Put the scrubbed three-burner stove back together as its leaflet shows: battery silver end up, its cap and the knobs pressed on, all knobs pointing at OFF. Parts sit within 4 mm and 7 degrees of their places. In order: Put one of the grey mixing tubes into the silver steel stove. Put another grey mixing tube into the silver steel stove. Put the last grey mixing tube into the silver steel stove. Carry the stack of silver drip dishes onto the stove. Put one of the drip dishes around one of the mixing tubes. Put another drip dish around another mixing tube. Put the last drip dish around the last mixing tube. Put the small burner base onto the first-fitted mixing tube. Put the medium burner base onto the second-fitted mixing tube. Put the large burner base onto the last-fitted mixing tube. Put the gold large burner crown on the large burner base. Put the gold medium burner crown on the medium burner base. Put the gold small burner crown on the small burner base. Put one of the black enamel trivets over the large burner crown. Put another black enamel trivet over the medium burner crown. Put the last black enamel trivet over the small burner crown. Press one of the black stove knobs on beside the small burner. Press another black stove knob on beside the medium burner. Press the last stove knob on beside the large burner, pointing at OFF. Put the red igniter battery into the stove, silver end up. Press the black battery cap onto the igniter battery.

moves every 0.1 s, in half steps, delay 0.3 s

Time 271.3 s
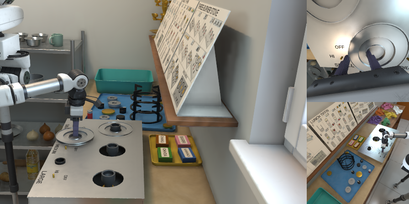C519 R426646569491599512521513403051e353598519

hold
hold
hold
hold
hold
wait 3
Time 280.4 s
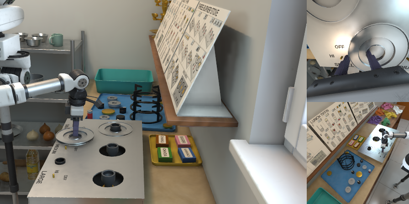C519 R426646569489599511521513403051e354598519

R495540505
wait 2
R495534505510500509500
R495526503
R495518503509500506500
R497512503507500506500
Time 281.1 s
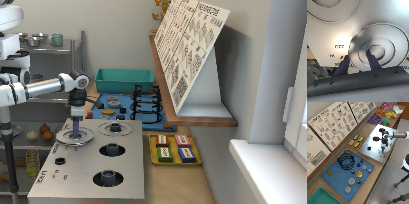C519 R426646569489599511521514403051e354598519

hold
hold
hold
hold
hold
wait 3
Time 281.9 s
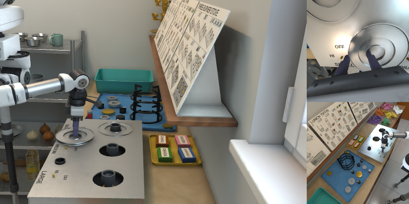C519 R426646569489599511521514403051e354598519

hold
hold
hold
hold
hold
hold
R497510503506500508500
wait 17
R495512503
hold
hold
hold
hold
R497516503508500508500
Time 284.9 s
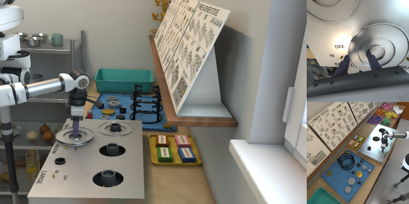C519 R426646569488599511521514403051e354598519

R495522503
R495528503510500509500
R495534505
R495538505
R495540505512502509500
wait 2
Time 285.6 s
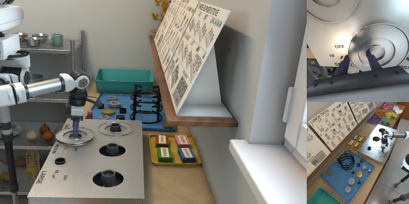C519 R426646569488599511521514403051e355598519

R495534505510502509500
R495526503
R495518503509500506500
R497512503507500506500
hold
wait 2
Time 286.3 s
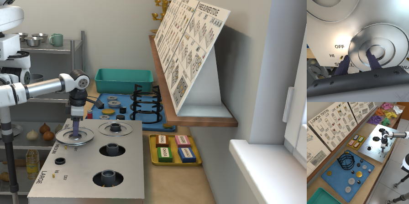C519 R426646569488599511521514403051e355598519

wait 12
R497510503506500508500
hold
hold
hold
hold
hold
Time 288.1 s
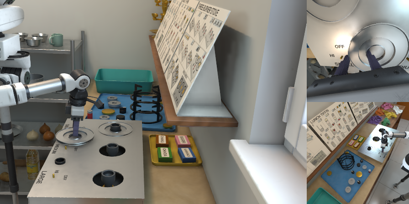C519 R426646569487598511521514403051e355597519

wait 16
R495518503
R495524503508500508500
R495528503510500509500
R495534505
R495538505512500509500
R493540504
hold
hold
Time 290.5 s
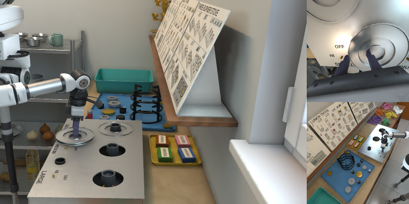C519 R426646569487599511521514403051e355597519

R495534505510500509500
R495526503
R495518503508500508500
R495512503507500506500
hold
R496510501
hold
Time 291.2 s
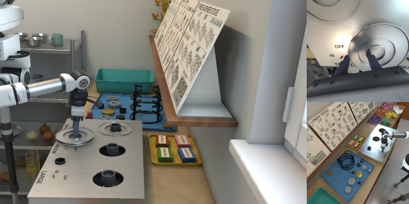C519 R426646569487598511521514403051e355598519

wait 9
R497512503506502508500
hold
hold
hold
hold
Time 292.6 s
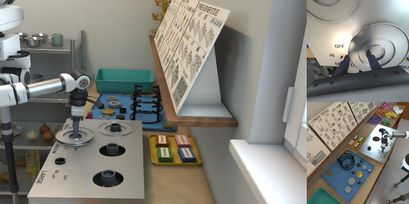C519 R426646569486598511521514403051e355597519

hold
hold
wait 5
R498514500
hold
hold
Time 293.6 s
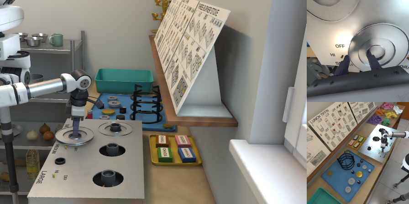C519 R426646569485598513521516404051e356597519

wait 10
R498516500496500501500
R499518498490500500500
R499522498
R499526498495498503500
R497528497
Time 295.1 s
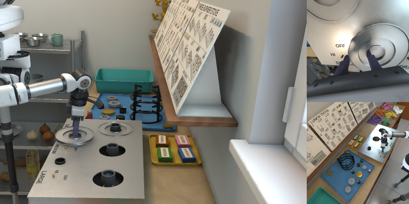C519 R426646569485598512521515403051e356597519

R496530499
hold
hold
hold
hold
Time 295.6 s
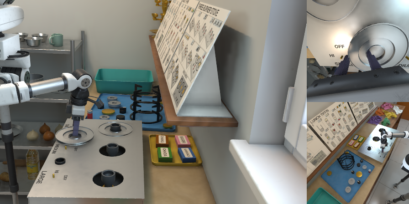C519 R426646569484598508521512403051e357596519

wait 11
R496530499498500501500
R498532500494500501500
hold
hold
hold
hold
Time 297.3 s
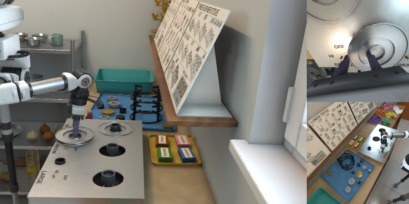C519 R426646569485599505521508403051e358595519

hold
hold
hold
R498530500502500500500
hold
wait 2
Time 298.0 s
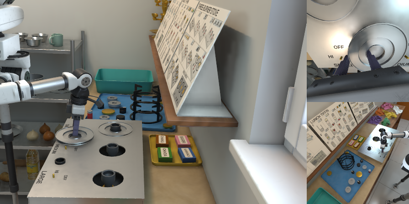C519 R426646569485599504521507402051e358595519

hold
R499528498
hold
hold
R499528498501500502500
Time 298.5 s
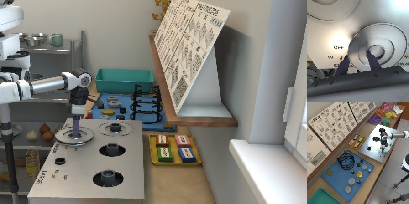C519 R426647569486599502521505402051e358594520

R499528498498500501500
hold
R499528498501500504500
hold
hold
hold
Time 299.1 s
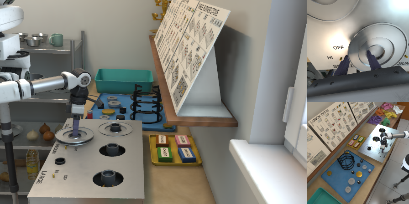C519 R426647569487599499521502402051e358593520

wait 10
R494524499501500504500
R492518498500500502500
R492512500
R492508498
R494506499
hold
hold
R498506500501500502510
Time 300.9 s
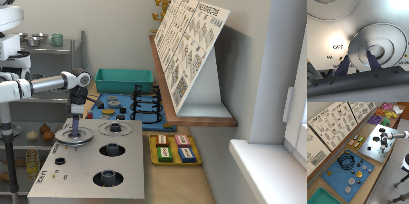C519 R425647569488599498521501402051e358593520

hold
hold
hold
R498508500
hold
R500492500500502500500
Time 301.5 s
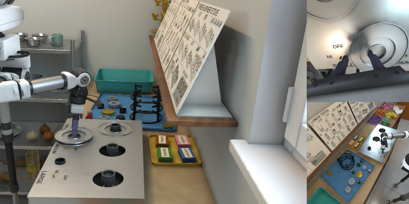C519 R425647569487599499522502402061e358593520

R501468502500506498500
R505452505501514494500
R510456509501526488500
R516468512499532485500
R516476512497532485500
R514482511498522489500
R507490506499512494500
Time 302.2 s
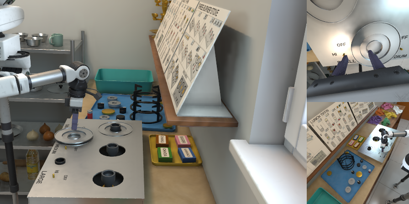C519 R426639570491600500512501401061e357590520

hold
hold
hold
R501524496500498500481
R500544492
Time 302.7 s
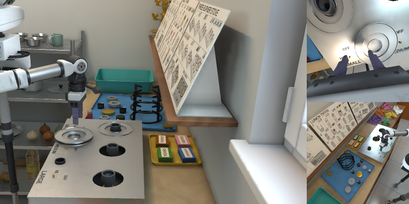C519 R429635572499600500495500400061e356587520

R500550492500500498500
R501540496
R500522500
R500508500
hold
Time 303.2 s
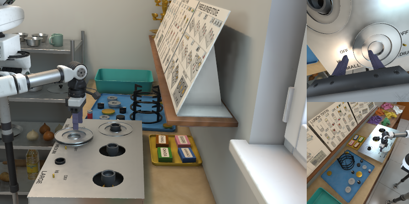C519 R429642571500600500496500400060e355591520

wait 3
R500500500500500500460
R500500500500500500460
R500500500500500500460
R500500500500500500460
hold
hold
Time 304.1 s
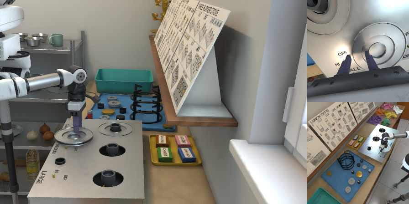C519 R429645571500600500495500400041e355592520

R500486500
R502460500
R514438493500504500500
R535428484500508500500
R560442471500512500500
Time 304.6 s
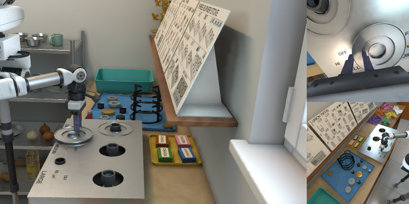C519 R429643571500600500495500400027e355592520

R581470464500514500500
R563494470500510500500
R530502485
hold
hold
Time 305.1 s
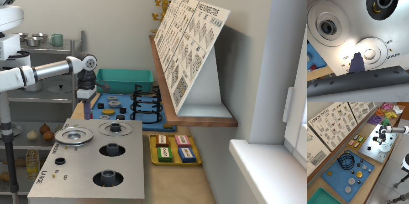C519 R442630565500600500487500401000e362585521

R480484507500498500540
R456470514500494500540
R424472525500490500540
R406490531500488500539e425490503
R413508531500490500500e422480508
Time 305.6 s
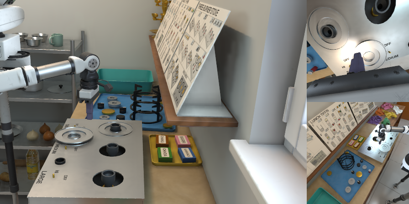C519 R441628565500600500487500401000e364584521

R433514523500494502500e438482508
R462508513
hold
hold
hold
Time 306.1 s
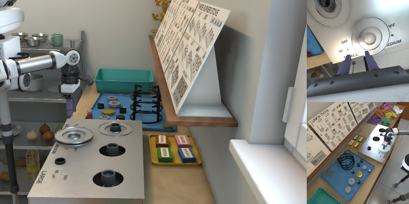C519 R422627571500600499495499400042e348580522

R518510500500498500500
R535520498
R541536500
R531544499
R518532500
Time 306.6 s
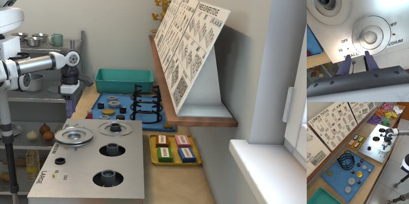C519 R423628571500600500495500400042e348581522

hold
hold
hold
hold
R500522500
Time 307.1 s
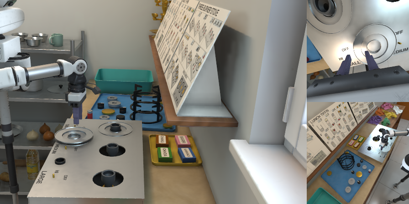C519 R429635571500600500495500400042e354583521

R500542500
R500548502
R500538502
R498522500500502498500
hold
hold
